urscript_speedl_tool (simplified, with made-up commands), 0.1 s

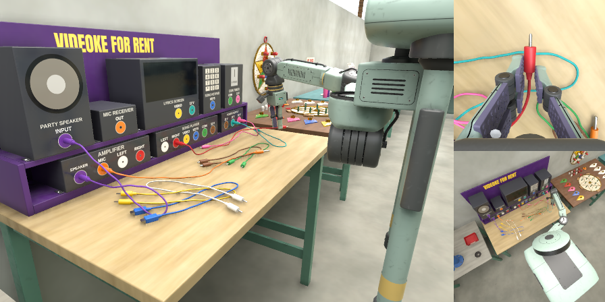R 225 294 1295, 15 99 6, 32 1 -95, 13. Base. Camera 369, 0 31 95, 100 -1 0

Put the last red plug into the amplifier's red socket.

speedl(in_tool([-0.166, 0.135, -0.105, 0.14, 0.01, -0.48]), a=5)
rq_move(255)
set_base([0.000, 0.000, 0.00])
